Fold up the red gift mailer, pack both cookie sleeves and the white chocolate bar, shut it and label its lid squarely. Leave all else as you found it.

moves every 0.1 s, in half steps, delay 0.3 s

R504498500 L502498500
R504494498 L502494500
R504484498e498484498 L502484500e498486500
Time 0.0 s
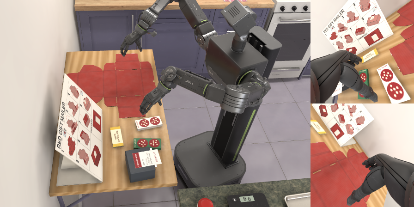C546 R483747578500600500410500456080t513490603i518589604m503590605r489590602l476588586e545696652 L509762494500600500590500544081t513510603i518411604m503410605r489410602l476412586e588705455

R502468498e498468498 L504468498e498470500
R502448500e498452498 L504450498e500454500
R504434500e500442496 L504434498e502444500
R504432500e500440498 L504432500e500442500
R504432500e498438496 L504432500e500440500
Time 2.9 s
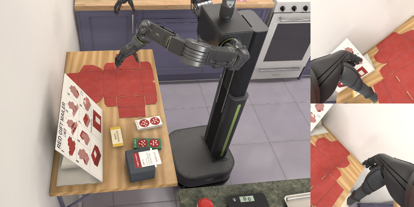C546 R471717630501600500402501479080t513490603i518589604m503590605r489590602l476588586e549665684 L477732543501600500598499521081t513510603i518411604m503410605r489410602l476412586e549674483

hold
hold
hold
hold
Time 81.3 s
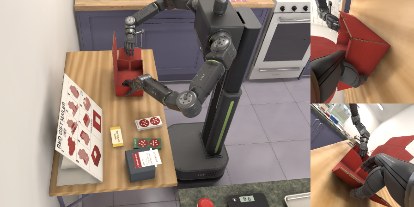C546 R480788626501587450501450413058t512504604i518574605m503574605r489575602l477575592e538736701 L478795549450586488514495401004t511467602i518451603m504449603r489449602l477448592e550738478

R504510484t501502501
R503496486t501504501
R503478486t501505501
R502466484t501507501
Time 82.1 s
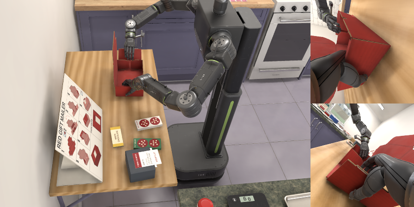C546 R481789620501587451501451413063t512499604i518574605m503574605r489575602l477575592e536738699 L478795549450586488514495401005t511467602i518451603m504450603r489449602l477448592e550738478

R505450456t501513500e482482496
R505454450t501513500
R504460446t501511501
R504466446
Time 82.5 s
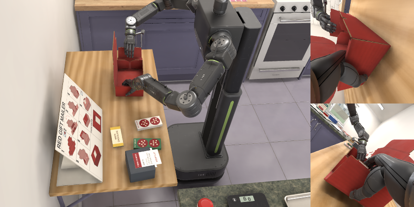C546 R481781617501587451501451413061t512501604i518574605m503574605r489575602l477575592e535735699 L478795549450586488514495401005t511468602i518451603m504450603r489449602l477448592e550738478

R504478458
hold
Rt501502500l500501500
Rt501501500
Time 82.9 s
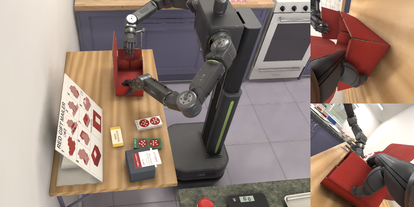C546 R481774610501587451501451413053t512509604i518574605m503574605r489575602l477575592e532733698 L478795549450586488514495401005t511467602i518451603m504450603r489449602l477448592e550738478

Rt501500500
Rt502499500l500501500
R502498504t501501500i500496500m500497500r500497500l500497500
R498492538t500499500i500491500m500492500r500491500l500490501
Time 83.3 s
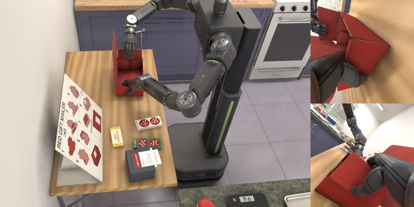C546 R481773606501587451501451413052t512510605i518574605m503574605r489575602l477576591e531733697 L478795549450586488514495401004t511467602i518451603m504450603r489449602l477448592e550738478

R497484580i500487500m500488500r500488500l500495501
R496480614i500488500m500488500r500488500l500504499
R496482632t500505500i500501500m500502500r500497500l500504499e548468543
R495488638492500499500t501513499i500499500m500502500r501500500l500502499e546474537
R494496634486500502500t501514498i500499499m500501499r500499500e543482531
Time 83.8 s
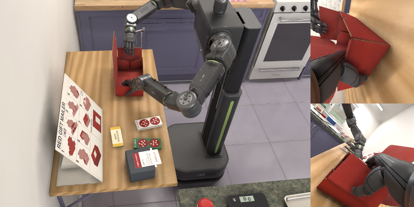C546 R481772610501587450501450413046t513508605i518566605m503567605r489567602l477569593e533732699 L478795549450586489514495401004t511467602i518451603m504450603r489449602l477448592e550738478

R491504604482500514500t501512498i500495499m500497499r500497500
R489512569485498529500t499500500i500497500m500495500l500495500
R486516539490498541500t499498502r500498500l500489500
R486520523491498547500m500496501l500489500e514526500
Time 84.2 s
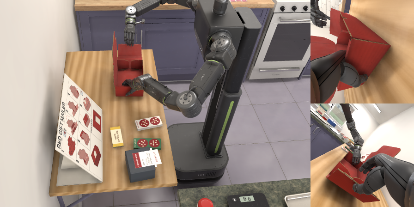C546 R480770631501585448501448415033t513518604i518562605m503565605r490563602l477573592e541728705 L478795549450586489514495401004t512467602i518451603m504450603r489449602l477448592e550738478

R484520516493498550500t500506499i500498500m500499500e516530498
R484522516491498549500t500501500i500500501m500499500l500498500e519536496
R484522516493498550500l500499500e517538494
R484520514491498547500i500501500e517540492
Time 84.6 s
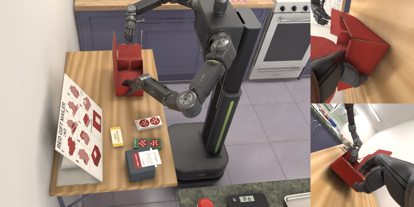C546 R478772639487580442511443419028t513519605i518559605m503560605r489559602l477564592e544729707 L478795549450586488514495401004t512467602i518451603m504450603r489449602l477448592e550738478

R489514511494500534500t500498500e511534491
Re507522495
hold
R500500500500500504500
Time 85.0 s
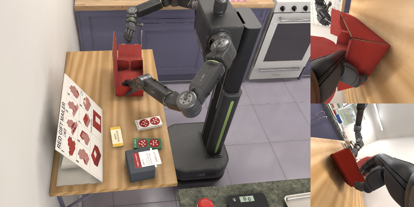C546 R474775642468571438527444422026t513521605i518559606m503559605r489559602l477561592e547734706 L478795549450586488514495401004t511467602i518451603m504450603r489449602l477448592e550738478

hold
hold
hold
R501532488
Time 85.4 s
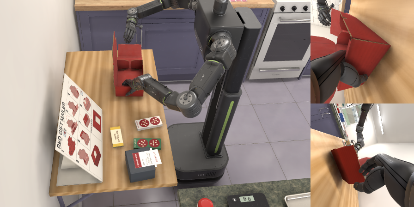C546 R473776643462567437532445422027t513520604i518559605m503559605r489559602l477561592e548737706 L478795549450586488514495401004t511467602i518451603m504450603r489449602l477448592e550738478

R503560474e497554472
R505562452e498564464
R505540434 Lt507479490m500505497r501503499
R507516420
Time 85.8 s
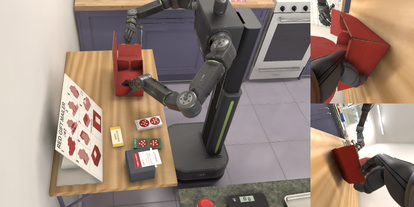C546 R473778642461567437532445423027t512520604i518559605m503559605r489559602l477561592e548738706 L478795549450586488514495401004t511467602i518451603m504450603r489449602l477448592e550738478

R505500412
R506488410
R505476412
R505468420
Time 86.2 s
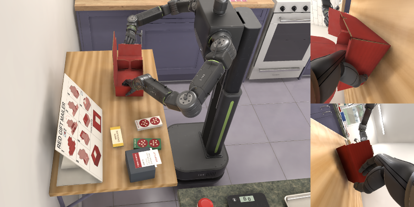C546 R473784632462567437532445423027t513520604i518559605m503559605r489559602l477561592e548746701 L478795549450586488514495401004t512467602i518451603m503450603r490449602l477448592e550738478

R506462426e479498490
R505464432e477496491
R505466436
R506474440502502500500
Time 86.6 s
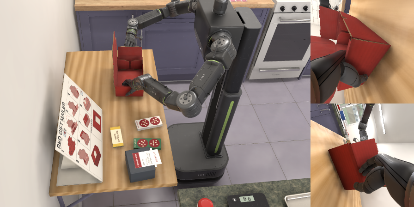C546 R474781620462567437532446422026t513520604i518559605m503558605r489559602l477561592e545748698 L478795549450586488514495401004t512467602i518451603m503450603r490449602l477448592e550738478

R506482446508506501500
R507496454520512500500
R508506463532518499500i500504501
R509516471540522500500
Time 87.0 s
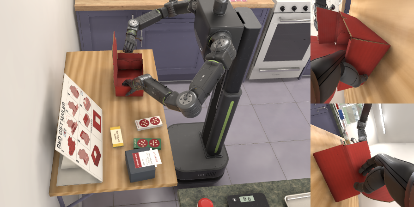C546 R475777610461568437532446422026t513520604i518557605m503559605r489559602l477561592e542748697 L478795549450586488514495401004t512467602i518451603m503450603r490449602l477448592e550738478

R508524479544526501500i501507502
R508530485546526501500i501507502
R509532491546528501500i501505501
R507532495546528501500
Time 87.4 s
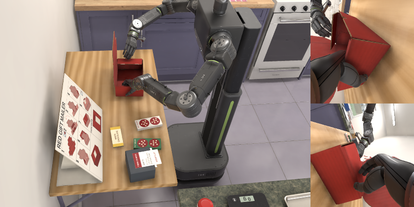C546 R475778605457577453524459412025t513520604i517556605m503559605r489559602l477561592e539743697 L478795549450586488514495401004t512467602i518451603m503450603r490449602l477448592e550738478

R504532496546528503500i501499500
R502534500538524502500i501497500
R500534504530520503500i501496500
R499538506i500496500
